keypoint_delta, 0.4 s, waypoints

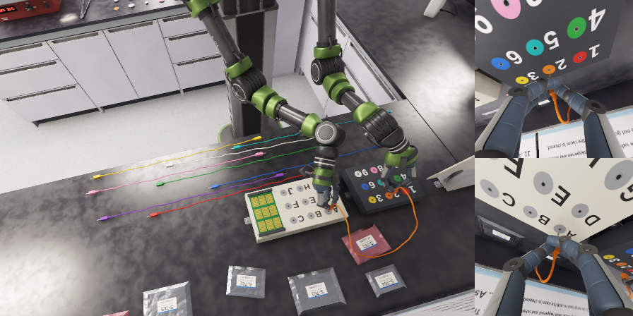R 248 820 302, 25 86 -44, 62 21 75, 0, tips 0 -6 145, 12 -2 144, -12 14 147. L 477 818 359, 10 86 -50, 96 -22 -19, 0, tips 0 9 145, 12 2 142, -12 -12 146. Base. Camera 920, -5 86 51, 100 6 0

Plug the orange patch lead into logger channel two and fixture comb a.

R500512501501501500501500500t500511495i500494497m500482491 L501513499499500500499500500t500491496i500503500m500520490 B500500500
